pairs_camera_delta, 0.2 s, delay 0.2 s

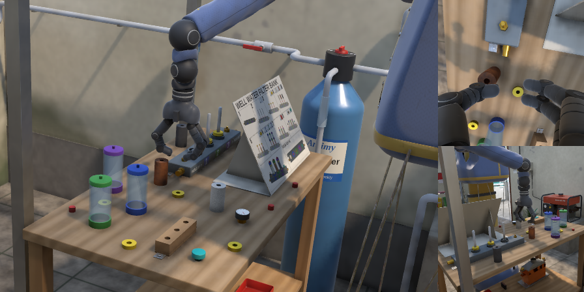R -120 31 1894, -8 93 35, 95 18 -26, 40, tips 0 -32 159, 15 31 160, -15 30 160. Base. Camera 798, 8 -93 -35

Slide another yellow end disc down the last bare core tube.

position x=+3 y=+70 z=-37 rotation rx=+0.1 ry=-1.3 rz=-0.3 thumb thumb_x=+0 thumb_y=+0 thumb_z=-1 index index_x=+0 index_y=+0 index_z=+0 middle middle_x=+0 middle_y=-1 middle_z=+0 | base forward=+0 left=+0 turn_left=+0.0
